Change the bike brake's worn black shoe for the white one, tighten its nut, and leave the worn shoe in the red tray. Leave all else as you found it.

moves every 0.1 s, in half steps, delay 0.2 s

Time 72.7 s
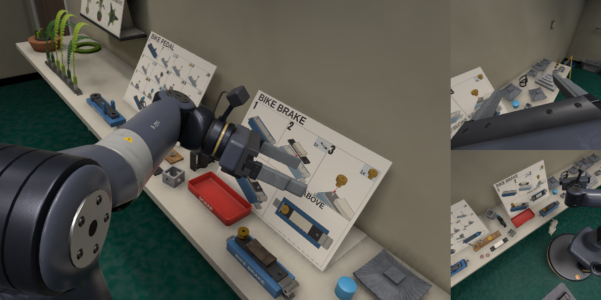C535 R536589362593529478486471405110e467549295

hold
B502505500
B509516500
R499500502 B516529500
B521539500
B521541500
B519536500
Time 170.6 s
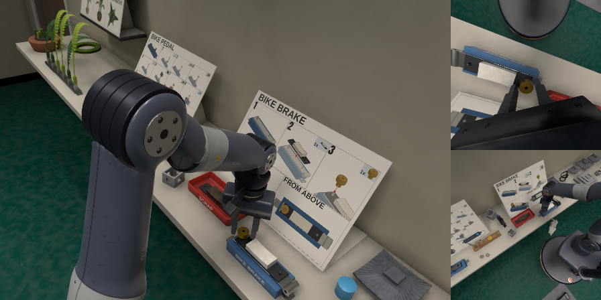C535 R521660394500600500403500524036e477553340

R500498498500512500500
R500500498500542500500
R502500500500576500500
R502500500500590500500
R502500500500594500500
R502500500500596498500
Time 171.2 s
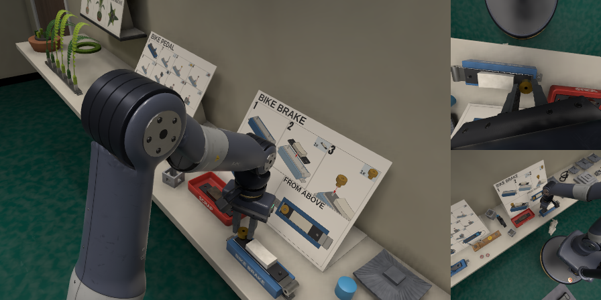C535 R520660393500600500420500560026e477553340

R502500500500594498500
R501500498500594500500
R501500498498596500500
R501500498498594500500
R501500498498594499500
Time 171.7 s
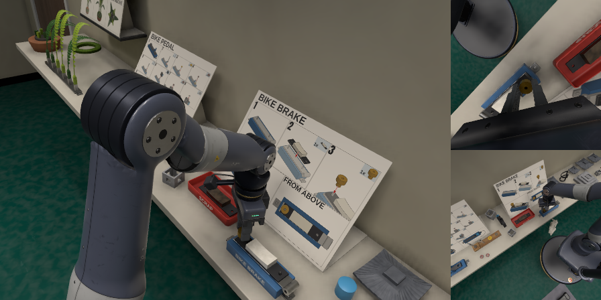C535 R520660394500600501495499600026e476553340

R501500498498592499500
R501500498498592500500
R501500498500578500500
R501500498498562500500
R501500496498548500500
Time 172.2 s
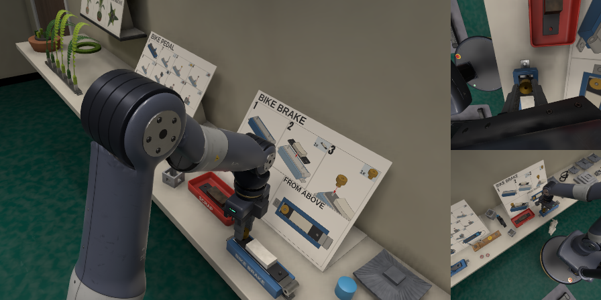C535 R520660394500600501573499569026e476553340

R501500496500538500500
R501500496500532500500
R501500496498526500500
R501500496498516500500
hold
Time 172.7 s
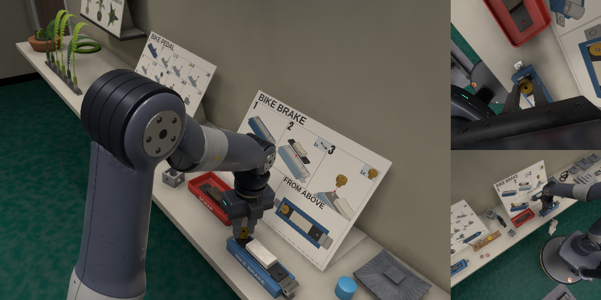C535 R520660394500600501593500537026e476553340

hold
R500500498500500500500
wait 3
R500500498500500500516
hold
hold
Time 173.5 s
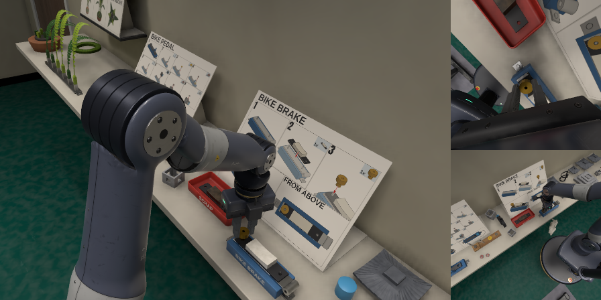C535 R520660394500600500594500534026e476553340

hold
hold
hold
R501480498500502500500
R501460498500502500507
R501448498507500494500
